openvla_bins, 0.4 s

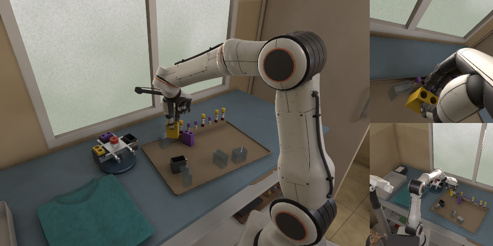R -53 -3 1034, 0 83 55, 17 -55 82, 23, tips 21 44 176, 33 88 178, 9 89 177, -14 60 79, -31 60 72. Base. Camera 709, 1 -85 -52

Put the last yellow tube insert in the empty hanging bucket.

62 120 117 127 177 157 16 128 128 128 128 128 128 128 128 128 128 128 128 128 128 128 128 128 128
